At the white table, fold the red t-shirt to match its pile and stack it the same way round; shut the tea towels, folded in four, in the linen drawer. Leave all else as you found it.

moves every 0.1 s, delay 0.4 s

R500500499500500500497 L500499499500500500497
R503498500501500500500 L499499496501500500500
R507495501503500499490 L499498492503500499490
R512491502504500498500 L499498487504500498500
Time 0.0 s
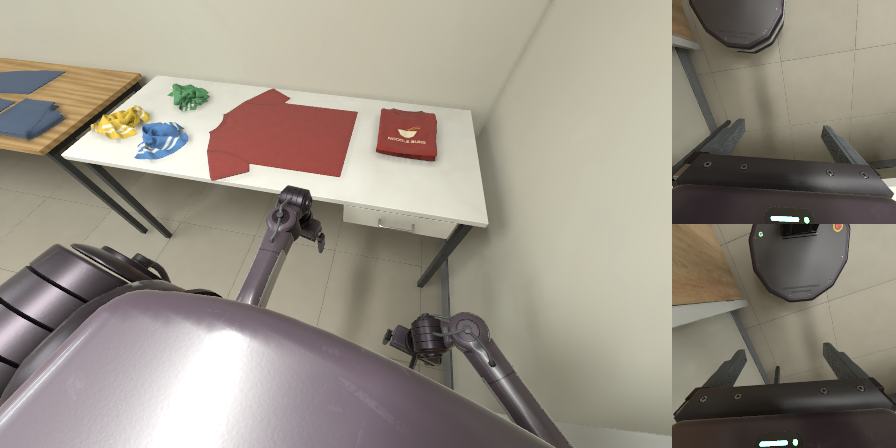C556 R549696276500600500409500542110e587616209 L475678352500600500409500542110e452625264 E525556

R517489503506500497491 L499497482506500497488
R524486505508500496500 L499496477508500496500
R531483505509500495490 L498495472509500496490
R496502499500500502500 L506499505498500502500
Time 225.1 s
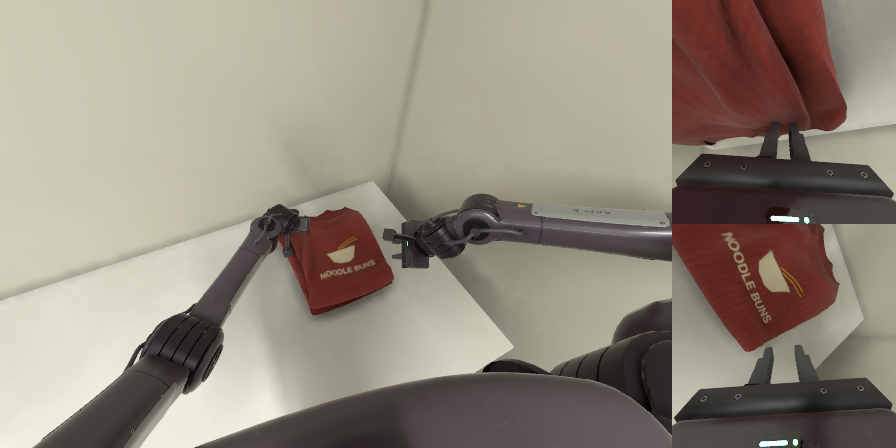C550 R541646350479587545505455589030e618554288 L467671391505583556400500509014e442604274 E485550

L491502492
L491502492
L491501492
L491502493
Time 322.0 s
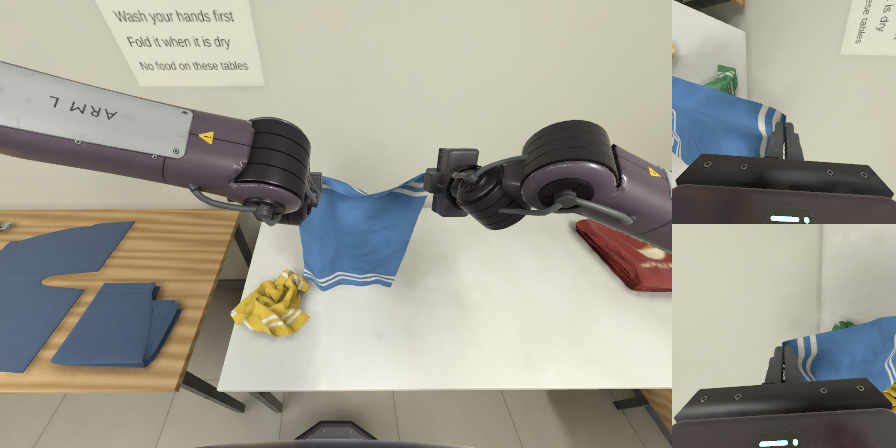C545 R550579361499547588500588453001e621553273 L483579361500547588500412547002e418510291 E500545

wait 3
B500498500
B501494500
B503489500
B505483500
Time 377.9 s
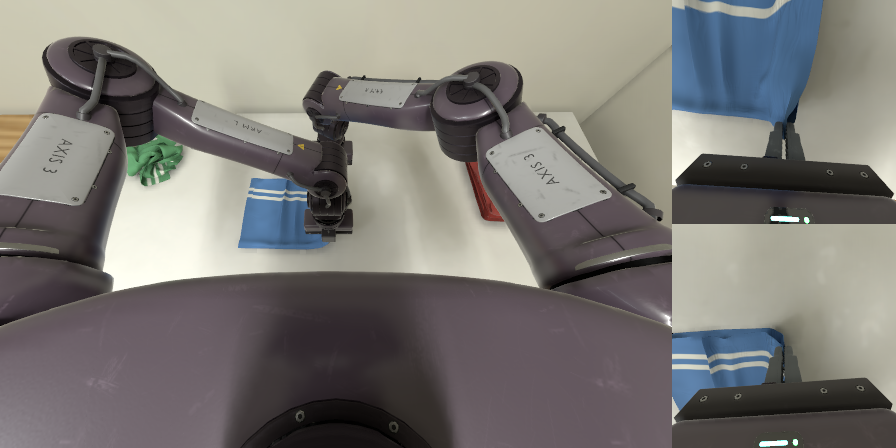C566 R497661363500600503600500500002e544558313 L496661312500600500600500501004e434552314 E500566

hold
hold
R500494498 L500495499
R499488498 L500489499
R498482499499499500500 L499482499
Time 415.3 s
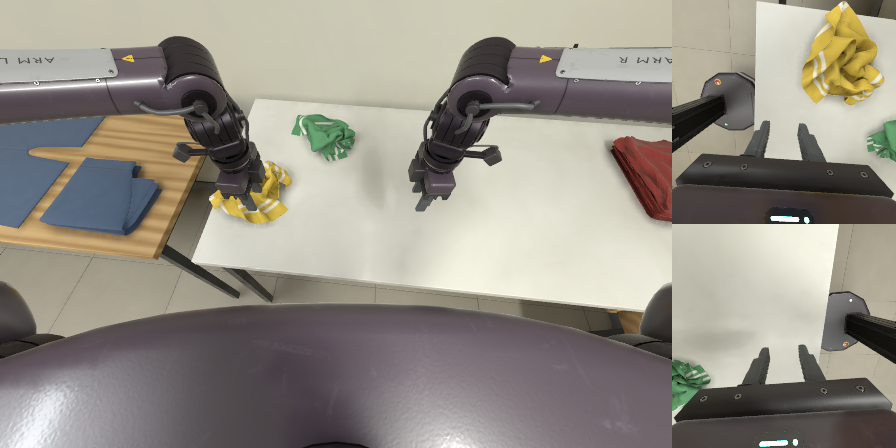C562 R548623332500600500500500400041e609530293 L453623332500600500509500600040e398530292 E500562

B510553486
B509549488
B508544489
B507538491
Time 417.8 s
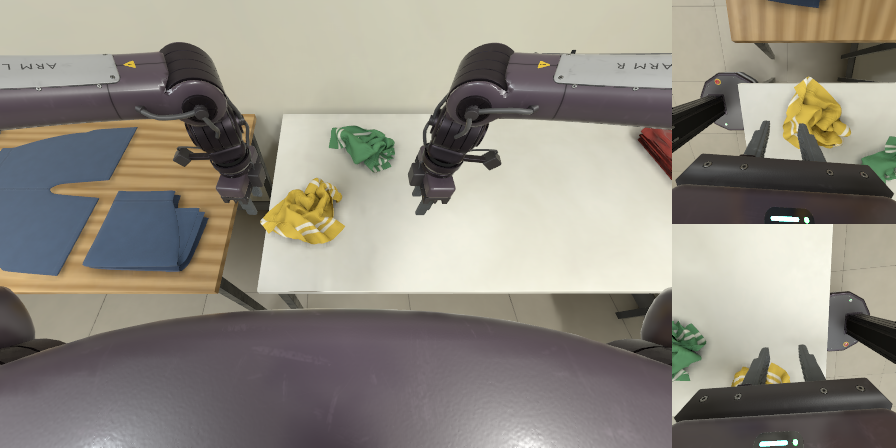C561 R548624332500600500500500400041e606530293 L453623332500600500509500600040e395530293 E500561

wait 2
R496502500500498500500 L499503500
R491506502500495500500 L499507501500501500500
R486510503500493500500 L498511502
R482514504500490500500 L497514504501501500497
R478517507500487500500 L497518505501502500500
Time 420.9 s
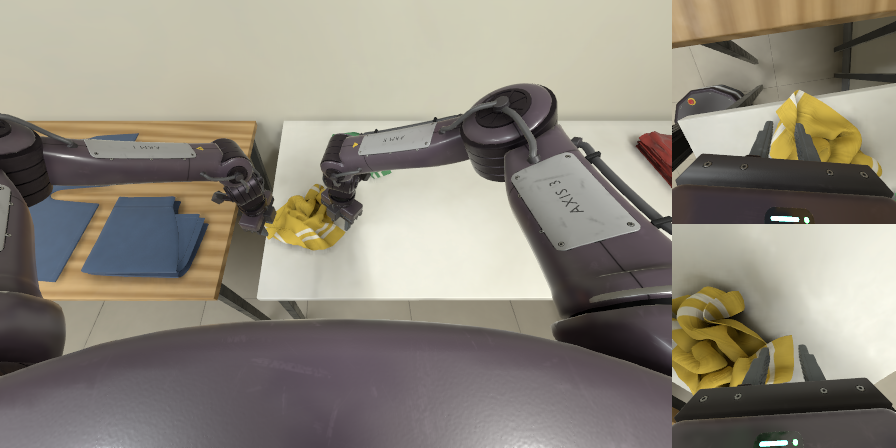C560 R504668348500600500577500436041e554554313 L449666342500600507523493597031e402552300 E500560

hold
R501501498 L501502499
R500503498 L501504499
R500506498 L501507498
R500508498500500500497 L501509499
R500510497 L501512499
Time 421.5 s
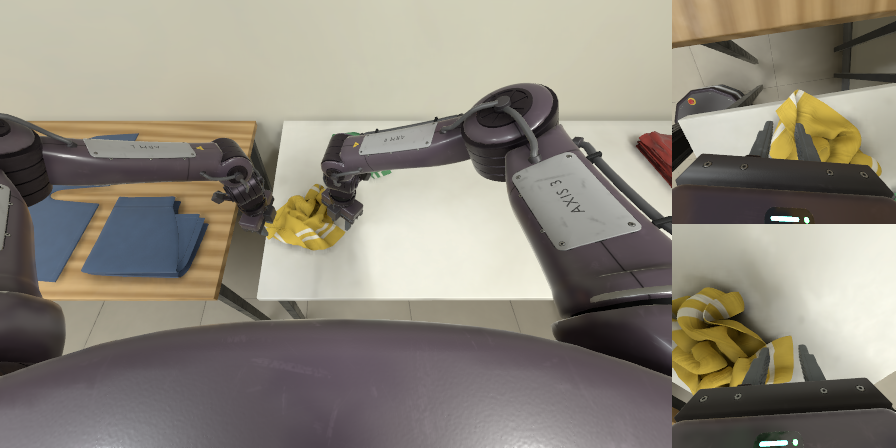C560 R504668348500600500577500436041e555554313 L449666342500600507523493597031e402552300 E500560

R500512497 L500514499
R500513497 L500515498
R501513497 L501514499
R501511498 L501512498
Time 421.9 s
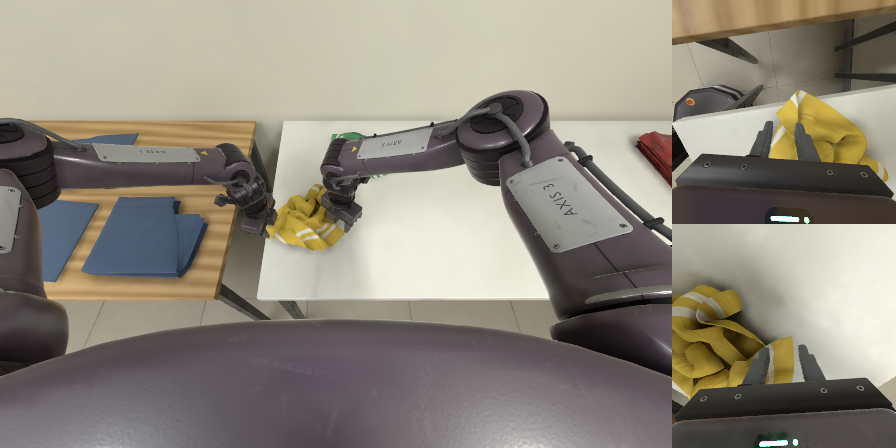C560 R504671347500600500577500436041e554556313 L449670343500600507523493597031e403554300 E500560

R501509499e497513497 L501509499
R501507498 L501507499
R502504499 L501505499
R501501499
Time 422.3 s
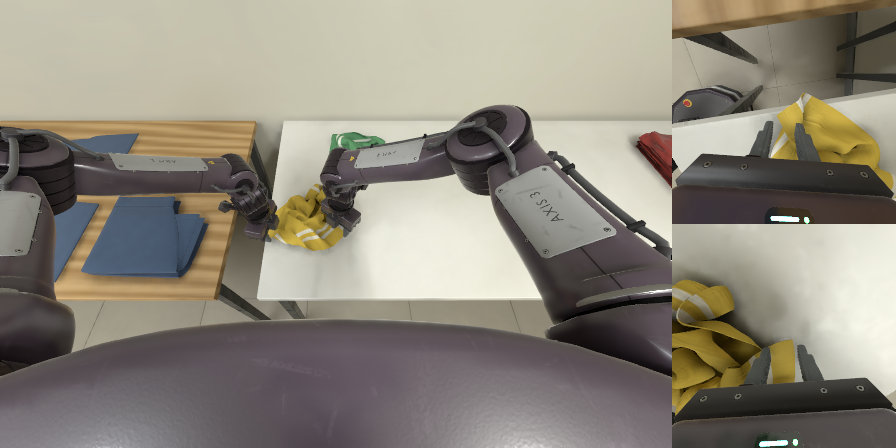C560 R504677346500600500577500436038e552560312 L449676342500600507523494597031e404558301 E500560

hold
hold
R501501499500500500496 L501499500500500500497
hold
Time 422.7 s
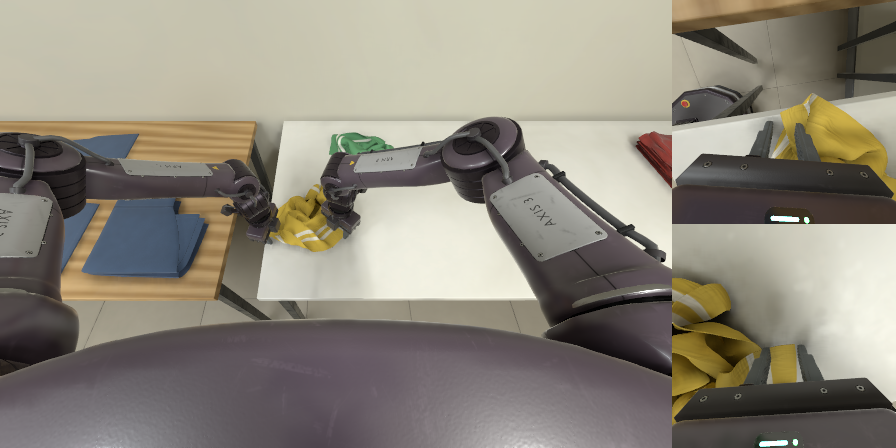C560 R504680347500600500577500436037e551564312 L449680342500600507523493597031e406561301 E500560

hold
hold
R502500498500500500496 L500500499500500500496
R501500499 L500500498
R501501499500500500495 L500499497500500500496
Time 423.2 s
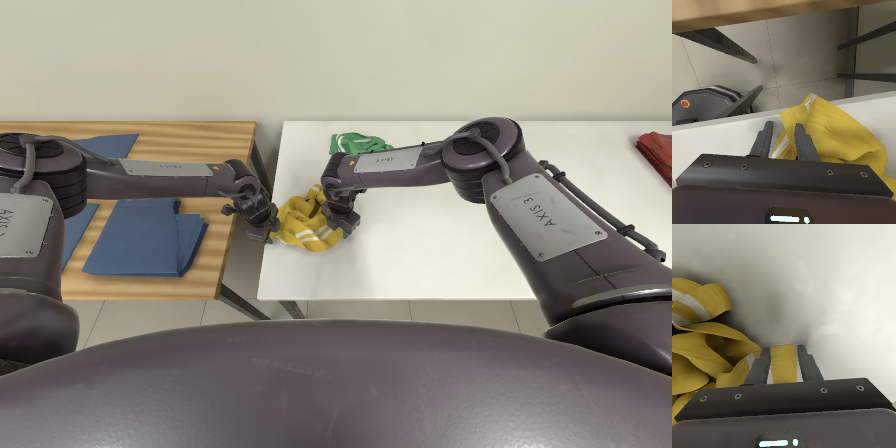C560 R504680347500600500577500436037e551564312 L449680342500600507523493597031e406561302 E500560

R500501499 L500499497
R500500499499500499496 L500500497500500500496
R500500500 L501500497
R500501500500500500496 L501499497500500500496
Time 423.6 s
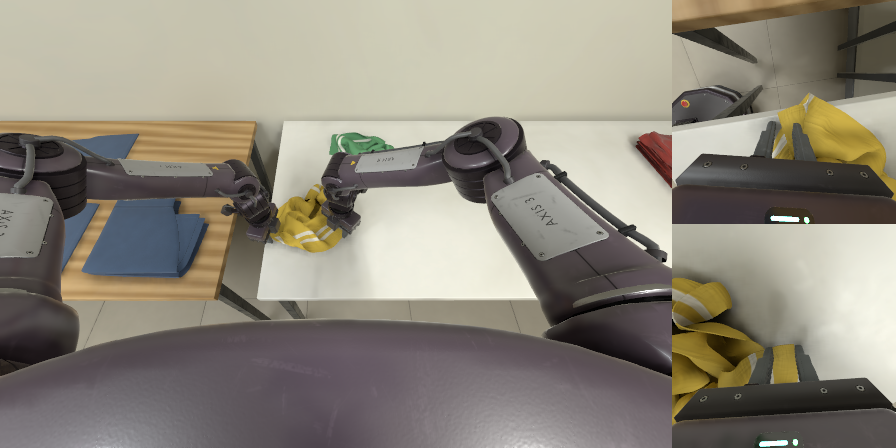C560 R504680347500600501576501436030e552564312 L449680342500600507523493597024e406561301 E500560

L500499497
R500500499500500500496 L500500498500500501497
L500500498
R500501499500500500496 L500500497500500500497
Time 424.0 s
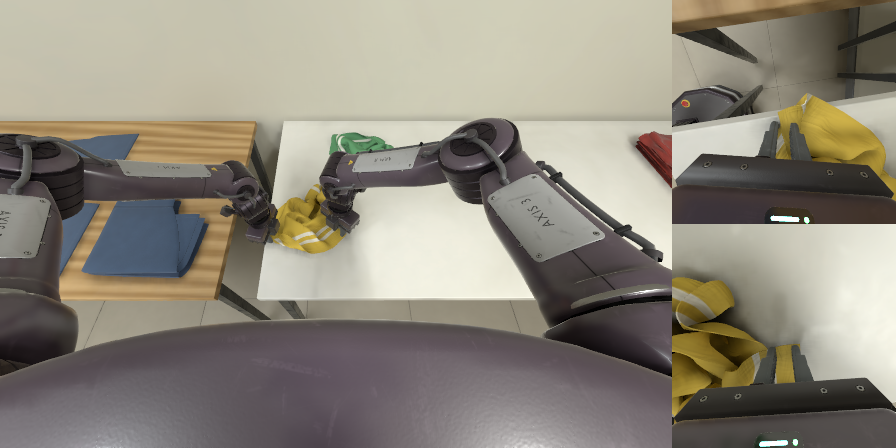C560 R503680347500600500576500436021e550564312 L449680341500600507523493597016e405561301 E500560

R500501499 L500500497
R500500499500500500497 L500500498
R499501500 L500500497
L500500497
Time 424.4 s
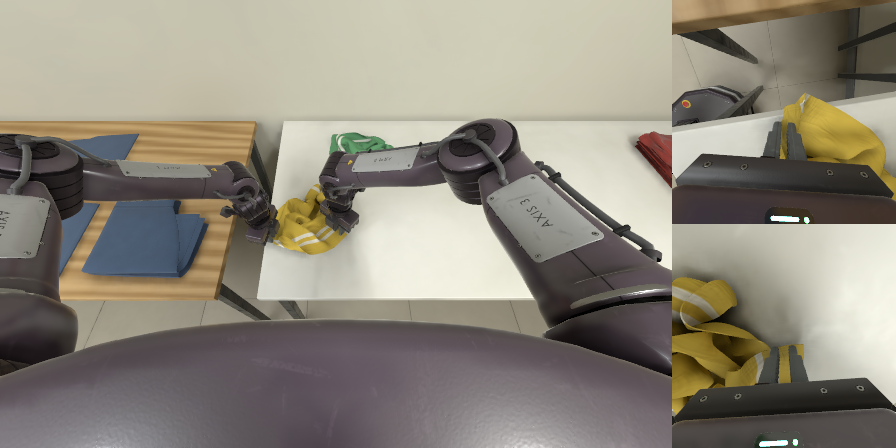C560 R503680348500600500576500436013e550564312 L449680341500600507523493597008e405561301 E500560

R500500499 L500500497
R500501499
R499501500
hold
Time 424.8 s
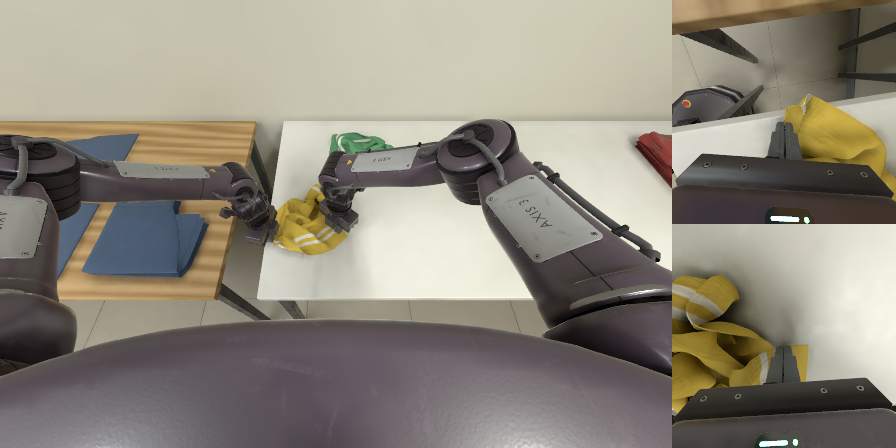C560 R502680348500600500576501436000e550564312 L448680340500600507523493597000e404561301 E500560

hold
hold
hold
R501497499501500501500
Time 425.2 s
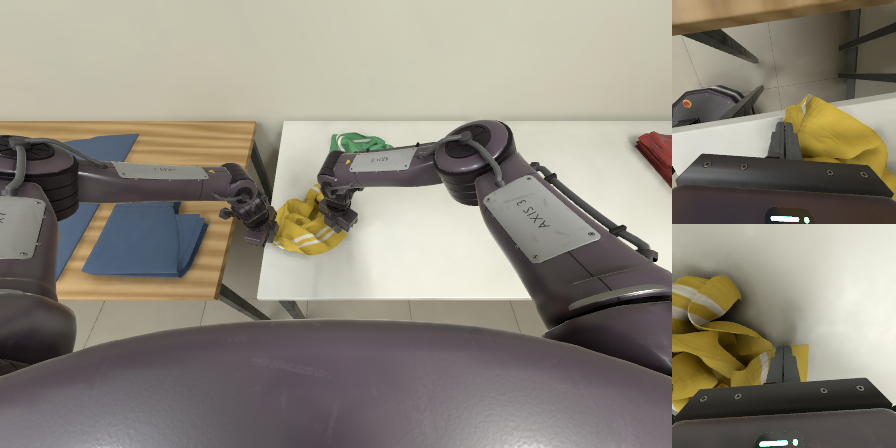C560 R502680349500600500576501436000e549565311 L448680340500600507523493597000e404561300 E500560

R501493498501500502520
R503492495501500501500
R506493492501500500536
R509496488
R509498487
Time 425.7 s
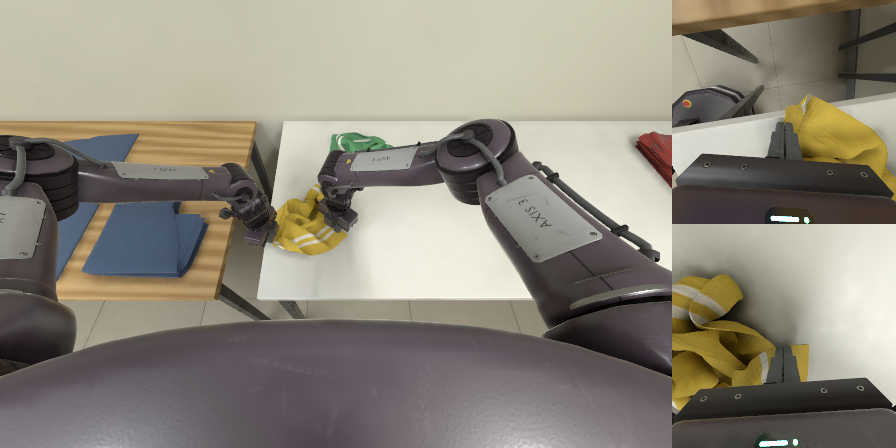C560 R502679349499600501576502436000e550564311 L448680340500600507523493597000e404561300 E500560

R506501492
R503502497
R501504499
R501505499
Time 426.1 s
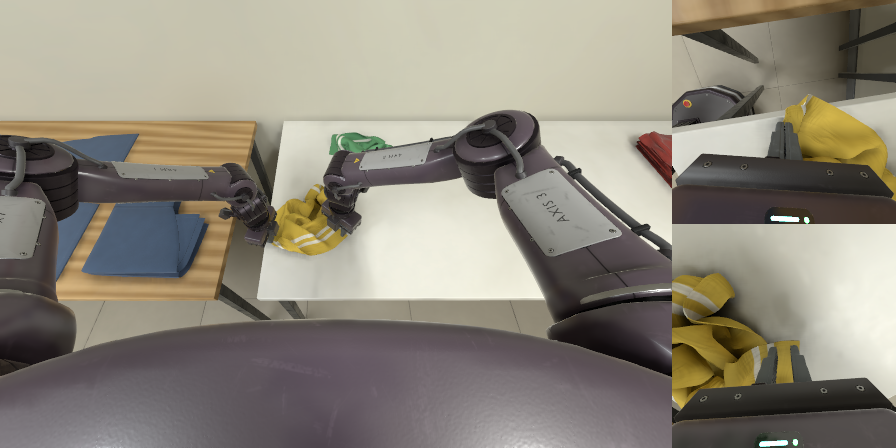C560 R504677345498600502576503436025e555562312 L448680339500600507523493597000e404561300 E500560

R501504498
R501503499
R501502499
R501501499
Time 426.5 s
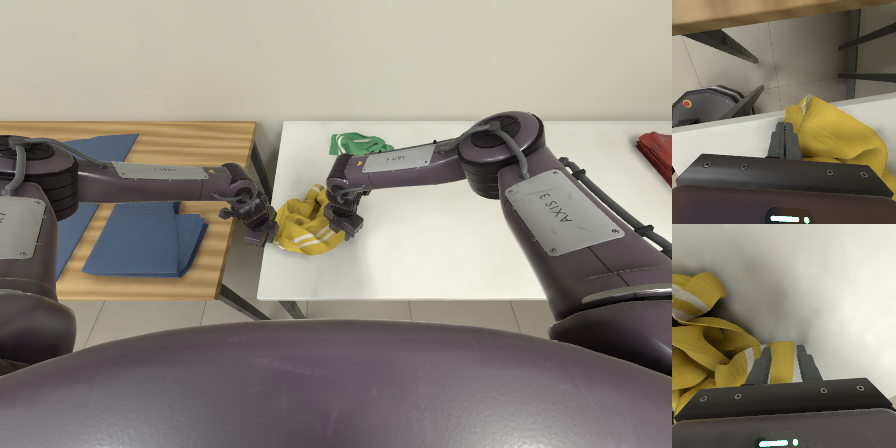C560 R505679344498600502576503436036e557562312 L448680339500600507523493597000e404561300 E500560

hold
hold
R501500499500500500496
hold
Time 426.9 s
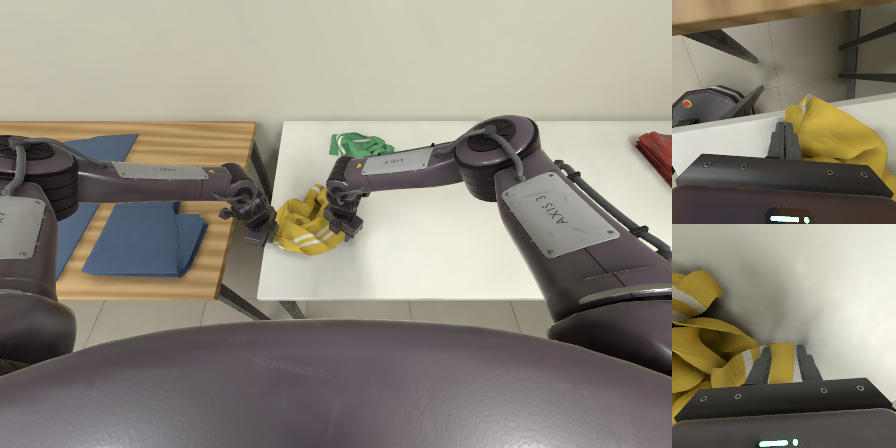C560 R505680344498600502576503436036e556563312 L448680340500600507523493597000e404561300 E500560

R501500499500500500492
hold
R500500499500500500489
hold
R500500500500500500496
hold
R500500500500500500496
hold
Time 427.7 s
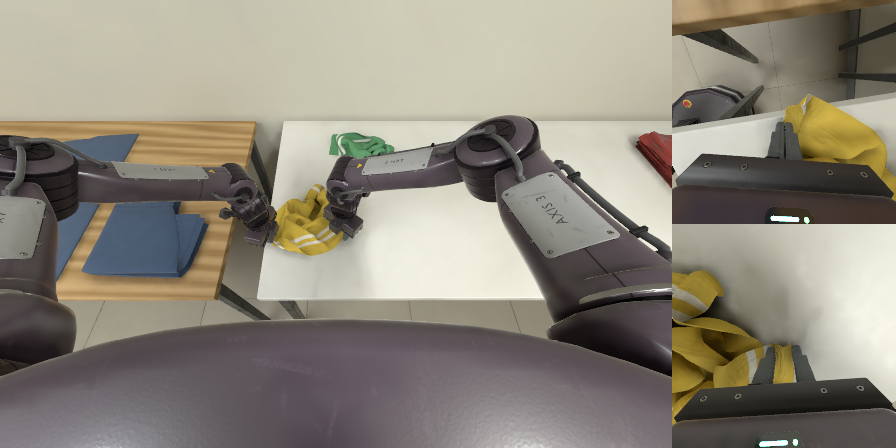C560 R505680344498600502576503436024e556563312 L448680340500600507523493597000e404561300 E500560

R500501500500500500496
R499501500
R500500500500500500497
R500501500
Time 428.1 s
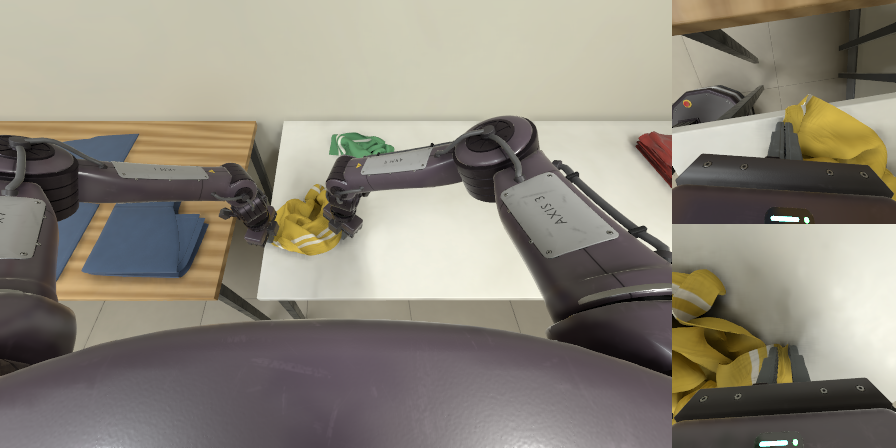C560 R504680345498600502576503436016e556564312 L448680340500600507523493597000e404561300 E500560

R500501500500500500497
hold
R500501499
hold
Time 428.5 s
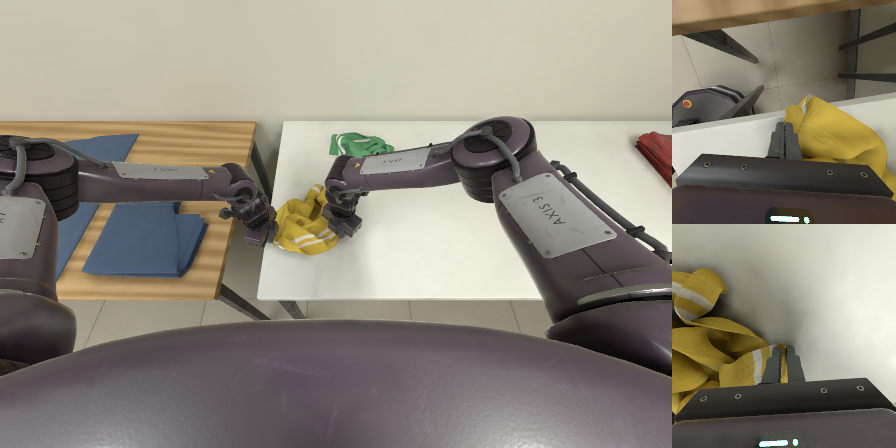C560 R504680345498600502576503436008e555564312 L448680340500600507523493597000e404561301 E500560

R499501500
hold
hold
hold
hold
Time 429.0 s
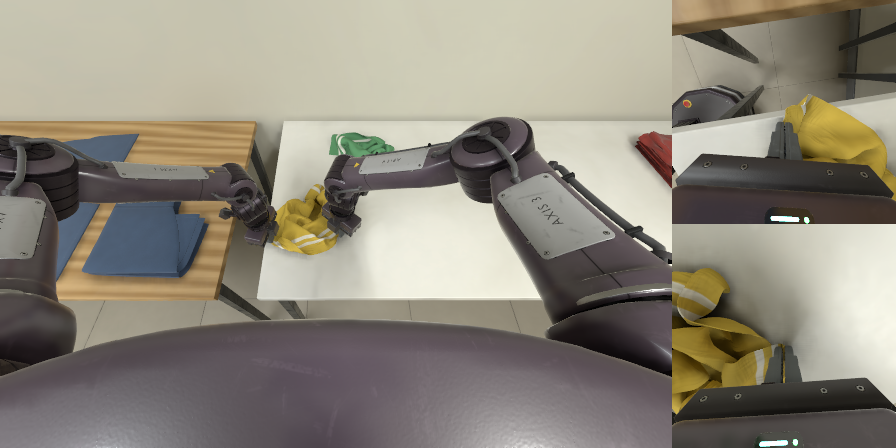C560 R503680345498600502576503436002e554564312 L448680340500600507523493597000e404561301 E500560

hold
R501499499 L501499499
R502496499499501499500 L501496499
R502493500499502499500 L501493499500499500500
R502490500500503499500 L502491499499499500500
R505488498500505499500 L503488499499499500500
R507487498499506499500 L504486500499498500500e503493503
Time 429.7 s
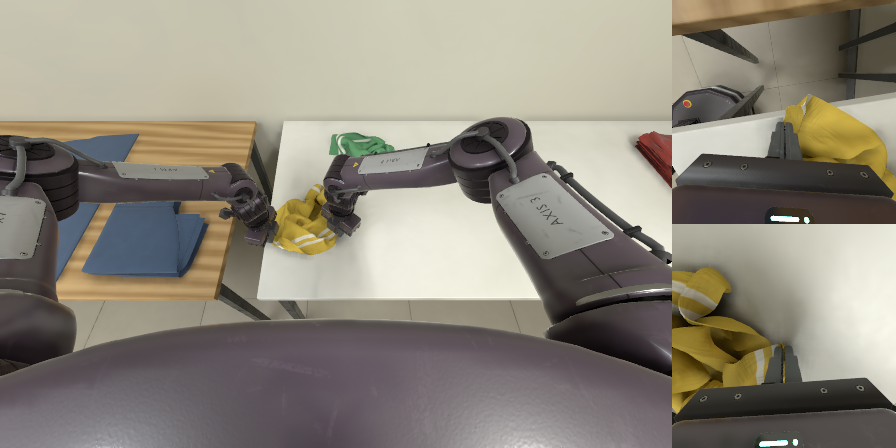C560 R503680346498600502576503436002e554564312 L448680340500600507523493597000e404561300 E500560

R508487498499507500500 L505487500e503492503
R509487498500507500500 L505488500500498500500
R508489498500507500500 L505489501
R507491498500506500500 L504491500500499500500
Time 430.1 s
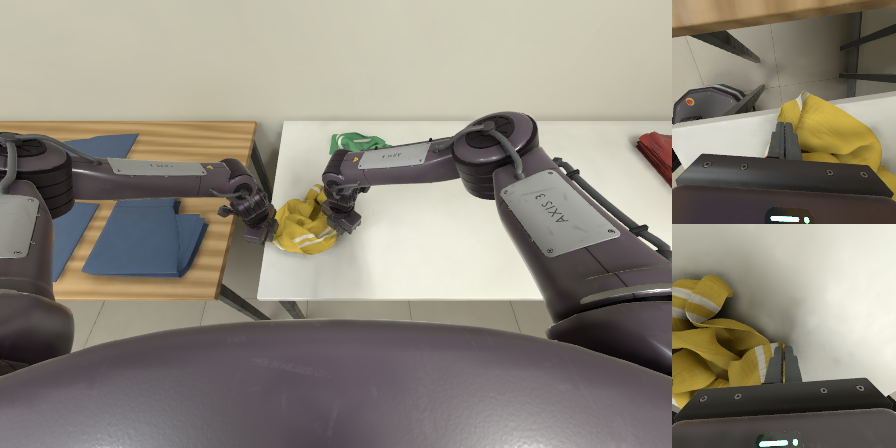C560 R504676345500600501573501432002e555562312 L449676339500600506522494597000e403559300 E500560

R505493499500505500500 L503493499500499500500
R504495499500503500500 L502494500
hold
hold
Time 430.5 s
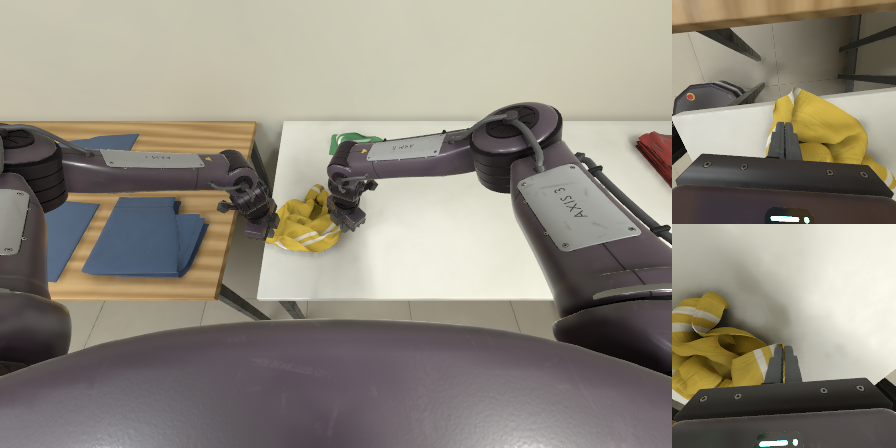C560 R507671345500600500565500424002e560559313 L450671340500600505519495598000e403556300 E500560

hold
hold
hold
R501500498500501500500
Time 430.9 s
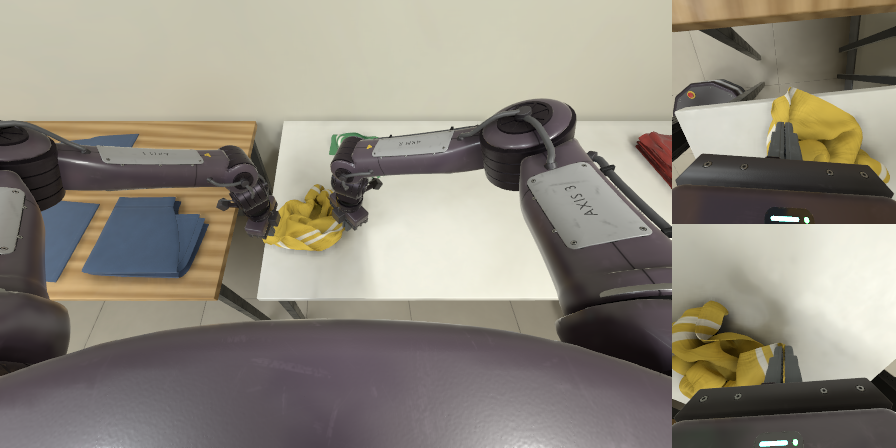C560 R509669345500600500562500421002e562558313 L451669340500600505518495598000e403555300 E500560

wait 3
R504500498500502500500 L502497499
R508501497500504500500 L502495499499499500508
R512503496500507500500 L503493499
R516504495500509500500 L503492498499499501511
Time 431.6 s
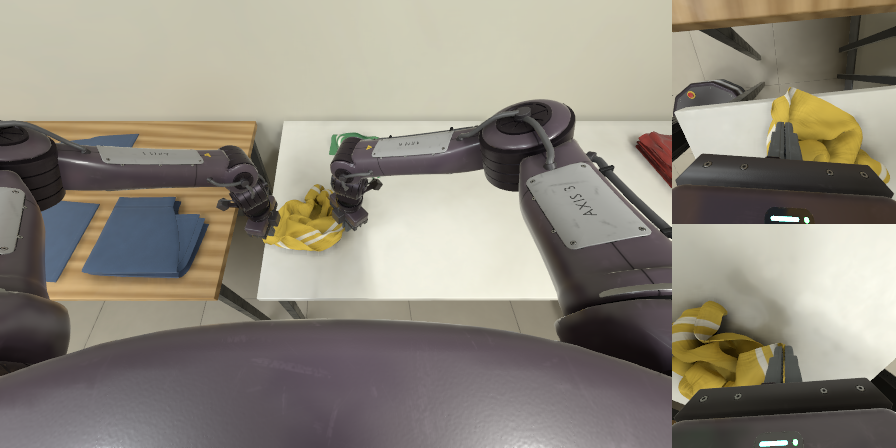C560 R509670345500600500561500421002e562558313 L451669340500600505518495598000e403555300 E500560

R520504494500511501500e516502498 L504490498499499501500
R523504494500513501500e519501497 L505488498498499500516
R525504494500512500500 L505487498498499500500
R526503494500509500500 L506488498498499500505
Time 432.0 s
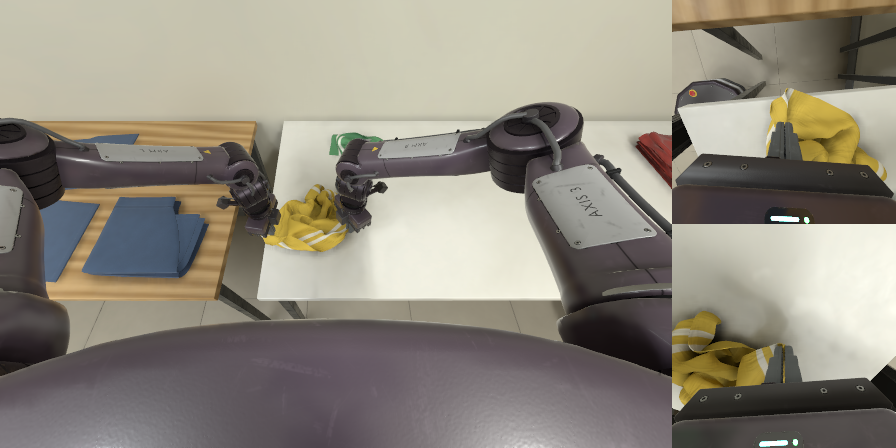C560 R513671344500600500555500416002e565559312 L452667340500600504517496598000e403555301 E500560

R526502494500508500500 L508489497498498500500
R527502495500508500500 L509490497499498500503
R527501495500507500500 L510492498500498500500
R526501495500507500500 L511494498500497500504
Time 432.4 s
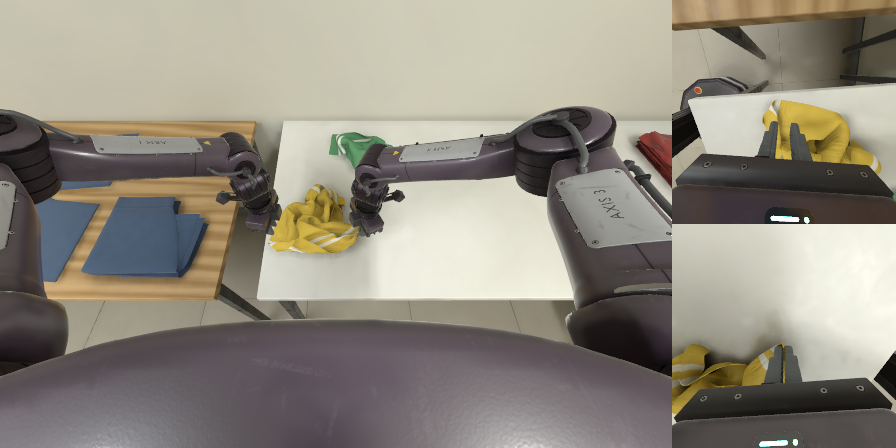C560 R522672342500600500539500408002e573559311 L453662340500600502515498599022e403552301 E500560

R526501495500507500500 L512495497
R526501495500508500500e516498493 L512496497500498500503
R526501495500508500500e515497493 L512496498500497500500
R526501496500507499500 L512496498500497500503
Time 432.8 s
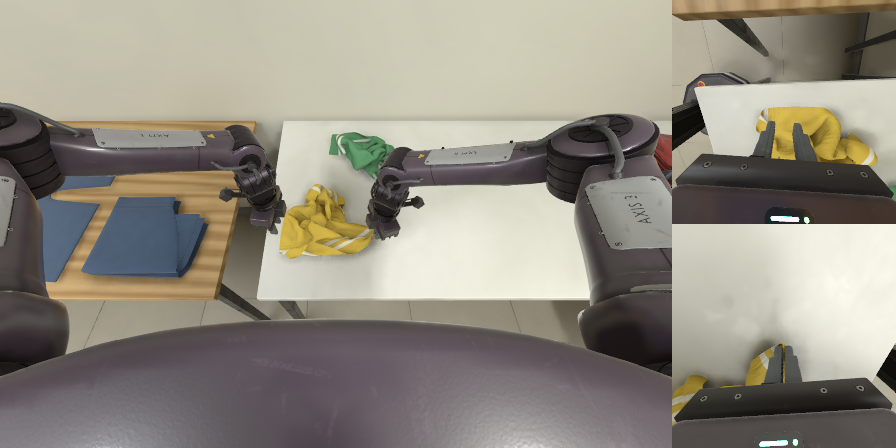C560 R534673340500600500529500404002e583559308 L457658339500600500512500599029e405551302 E500560

R526501496500507500500 L512496497500498500500
R526501495500507500500 L512497497500498500500
R523501495500507500500 L510497497500498500500e511498506
R518500496500506500500 L508497497500498500503
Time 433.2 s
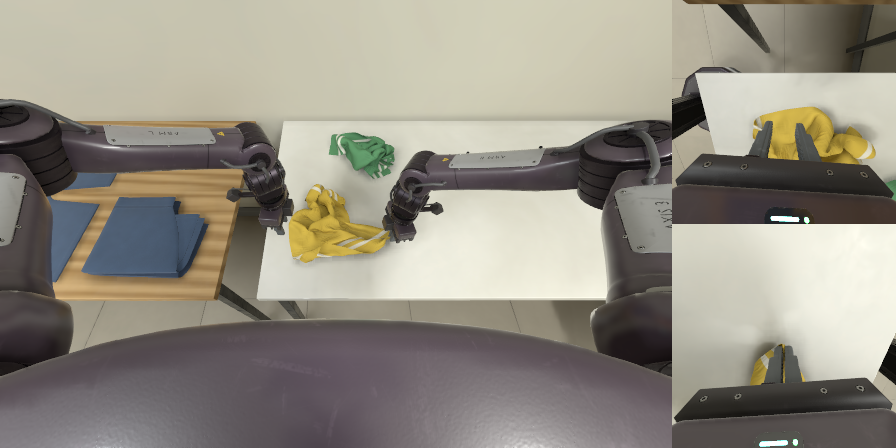C560 R545674338500600500517500401002e592558304 L463657339500600500508500600035e407551304 E500560

R513500497500504500500 L506498498
R509500497500502499500 L504499498500499500500
R504499498500501499500
R501499499 L500499499
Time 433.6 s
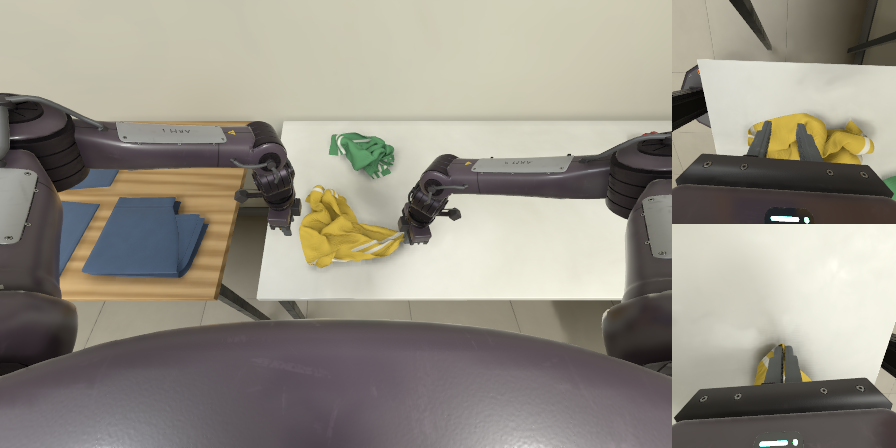C560 R556675337500600500506500400002e599558299 L467656338500600500505500600038e410551306 E500560

hold
hold
hold
hold
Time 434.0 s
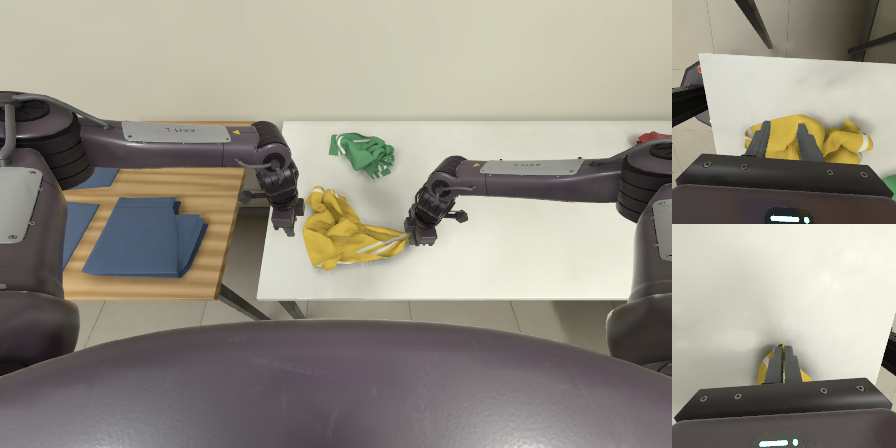C560 R559675336500600500503500400002e601558298 L469656338500600500503500600038e412551306 E500560

R499499499 L498499499
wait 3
L504501496500499500500
L509502493500497500500
L514504489500495500500
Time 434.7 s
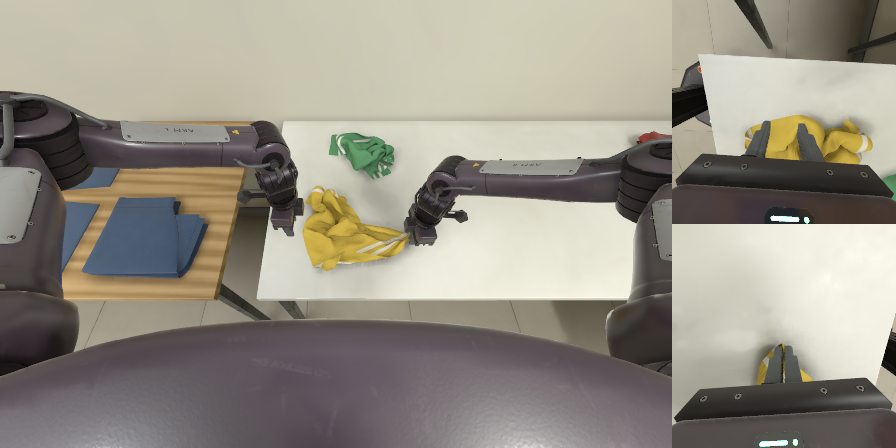C560 R559675336500600500504500400002e601558298 L469656338500600500503500600038e412551306 E500560

L518505485500494500500
L524507481500493500500
L527508479501491500500
L529509477500490500500
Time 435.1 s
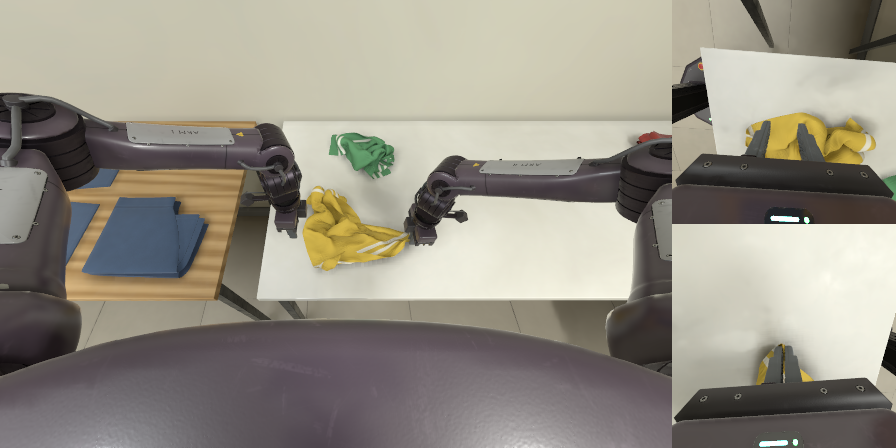C560 R559675336500600500504500400002e601558298 L471656336500600500500500600038e413552307 E500560

L529508478500491500500
L525507481500492500500
L520505484500493499500
L515504488500495499500e512505502
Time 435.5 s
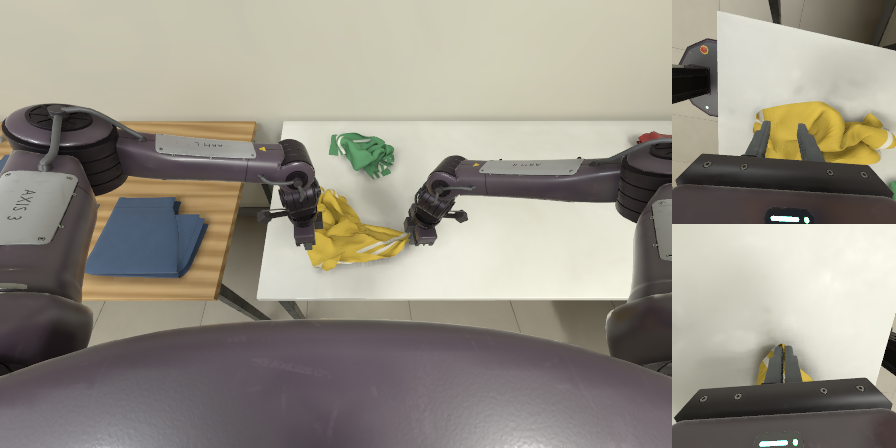C560 R559675336500600500504500400002e601558298 L482660328500600500488500599038e418556309 E500560

L510503491500497500500e511503502
L504501495500498500500e506502501
hold
L499499499
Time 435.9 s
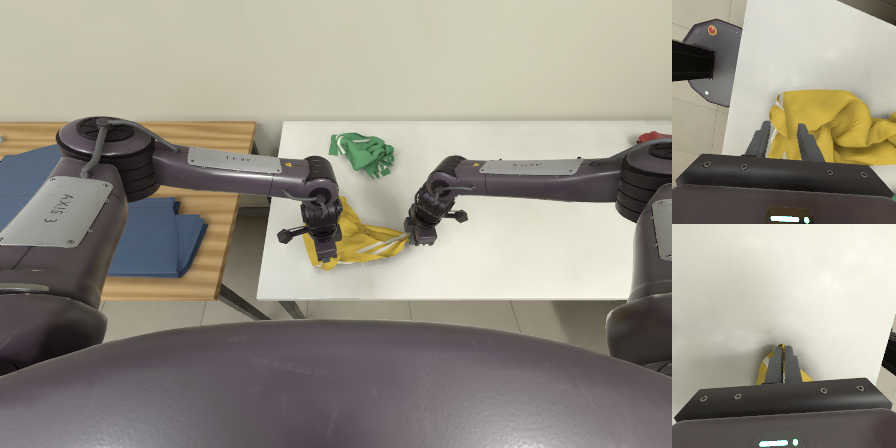C560 R559675336500600500504500400002e601558298 L493663320500600500476500597038e426562310 E500560

hold
hold
L500501498
L500504497
L500507496501500500500
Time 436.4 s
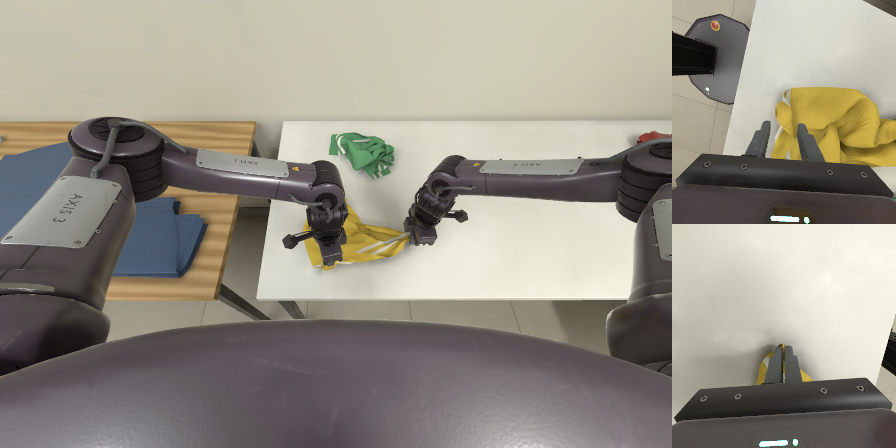C560 R559675336500600500504500400002e601558298 L495664319500600500474500597038e429562311 E500560

L501508495501500500497
L502511493
L502513492501500500500
L502513492
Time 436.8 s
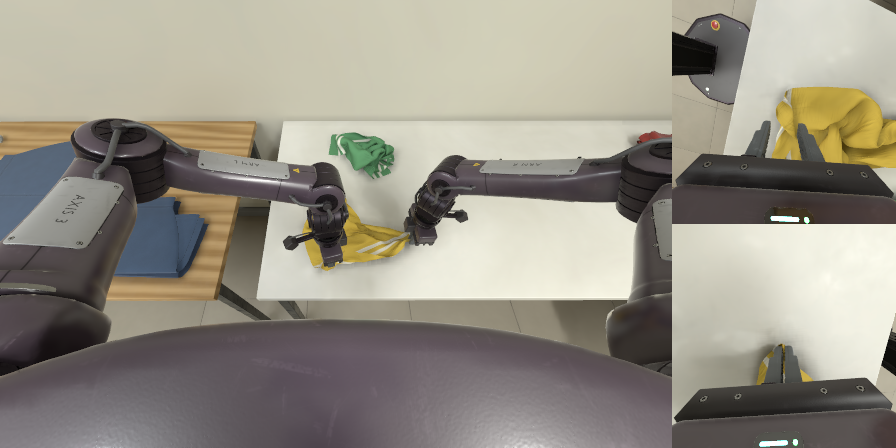C560 R559675336500600500504500400002e601558298 L495665318500600500474500597038e429563311 E500560

L502513492
L502514494
L501515496
L499513498501500500500
